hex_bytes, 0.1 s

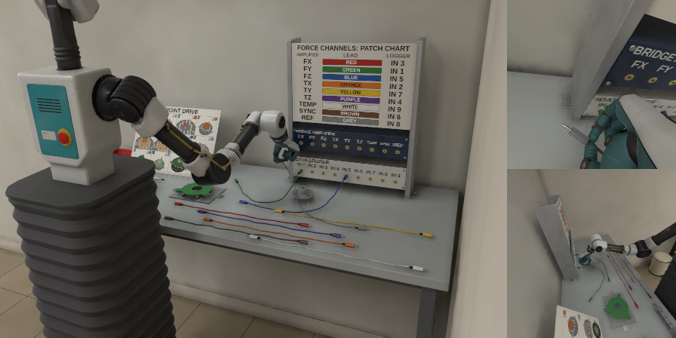R 79 622 1636, -23 96 14, 79 10 60, 0, tips 17 37 106, 19 53 108, 7 45 63, -11 43 56, -22 41 51. Base. Camera 736, -2 36 93, 100 5 0

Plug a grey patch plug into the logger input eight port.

7D581D8177C27FC8DDFE68007E780D80081A80D800800800800800800800800800800800800
